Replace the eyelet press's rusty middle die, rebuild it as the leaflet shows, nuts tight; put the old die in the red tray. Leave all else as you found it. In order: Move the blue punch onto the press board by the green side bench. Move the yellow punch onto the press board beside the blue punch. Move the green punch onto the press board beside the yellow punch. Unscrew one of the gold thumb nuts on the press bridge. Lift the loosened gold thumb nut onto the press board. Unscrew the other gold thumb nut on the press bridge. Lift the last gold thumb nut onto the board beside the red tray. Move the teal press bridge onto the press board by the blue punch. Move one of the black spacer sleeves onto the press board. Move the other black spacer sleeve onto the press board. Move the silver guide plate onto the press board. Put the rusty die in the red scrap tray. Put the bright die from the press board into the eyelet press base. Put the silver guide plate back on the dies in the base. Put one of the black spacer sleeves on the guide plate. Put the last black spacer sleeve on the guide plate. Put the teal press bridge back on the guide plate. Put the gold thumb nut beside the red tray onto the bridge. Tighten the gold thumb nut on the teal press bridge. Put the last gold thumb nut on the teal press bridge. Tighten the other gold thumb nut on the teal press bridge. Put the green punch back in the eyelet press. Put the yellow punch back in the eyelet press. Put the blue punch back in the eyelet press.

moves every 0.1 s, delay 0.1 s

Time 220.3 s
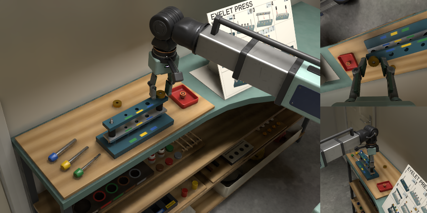C542 R510679465500600500409500458038e531624451

hold
R500500500500500500480
hold
hold
hold
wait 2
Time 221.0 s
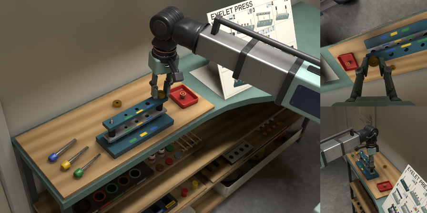C542 R510679465499600500409500458027e531624451

R500500500500504500500
R500500500500522500500
R500500500500543500500
R500500500500559500500
R500500500500566500500
R500500500500568500500
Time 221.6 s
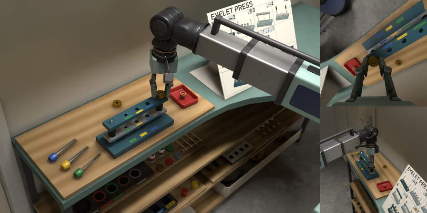C542 R510679465500600500400500494027e531624451

R500500500500569500500
R500500500500569500500
R500500500500570500500
R500500500500570500500
R499500500500570500500
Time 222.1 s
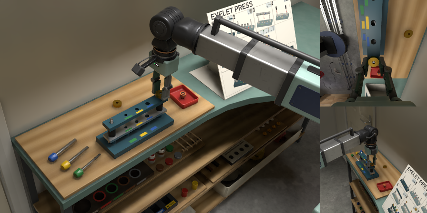C542 R510679464500600501438500579027e531624451

R499501500500569500500
R499501500500569501500
R499501500500570501500
R499501501500570501500
R499501501500570501500
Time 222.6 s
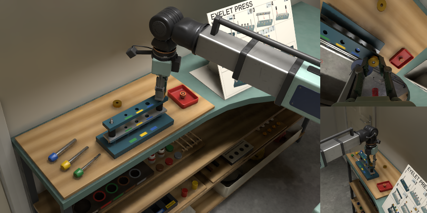C542 R510679464500600500531500595027e531624451

R499501501500570501500
R500501501500570501500
R500501501500570501500
R500501501500569501500
R500501501500569501500
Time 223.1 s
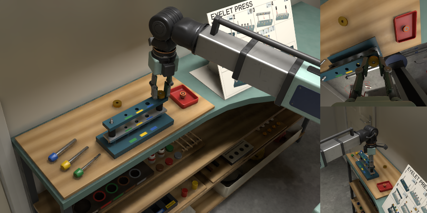C542 R510679464500600500596500526027e531624451

R500501501500570501500
R500501501501570501500
R500501501501570501500
R500501501501570501500
R500501501501570500500
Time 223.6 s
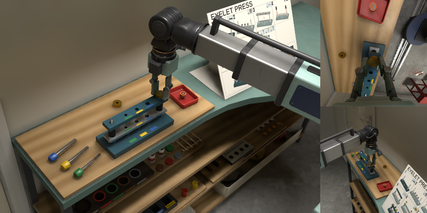C542 R510679464500600500576500435027e531624451

R501501501500570500500
R501501501501569500500
R501501501501566500500
R501501500501548500500
hold
